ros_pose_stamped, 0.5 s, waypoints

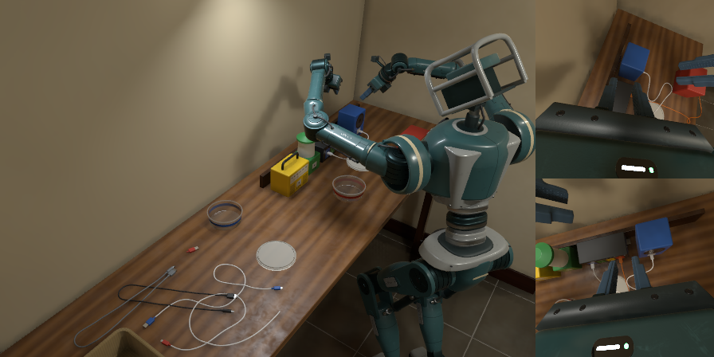R 607 -20 262, 51 30 -81, 50 -87 0, 26. L 667 107 281, 42 -55 -72, -80 -60 0, 28. Base. Camera -860 1039 1087, 75 -31 -58, -39 -92 0
right_pose: {position: {x: 0.6074, y: -0.0196, z: 0.2617}, orientation: {x: -0.919, y: -0.247, z: -0.298, w: 0.081}}
right_gripper: {position: 0.0259}
left_pose: {position: {x: 0.6674, y: 0.1066, z: 0.2812}, orientation: {x: 0.831, y: -0.412, z: 0.334, w: 0.168}}
left_gripper: {position: 0.0279}
base: {forward: 0.0000, left: 0.0000, turn_left: 0.000}

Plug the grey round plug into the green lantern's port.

right_pose: {position: {x: 0.6073, y: -0.0197, z: 0.2618}, orientation: {x: -0.919, y: -0.247, z: -0.298, w: 0.081}}
left_pose: {position: {x: 0.6673, y: 0.1064, z: 0.2813}, orientation: {x: 0.831, y: -0.412, z: 0.334, w: 0.168}}
base: {forward: -0.0409, left: 0.0674, turn_left: 0.013}
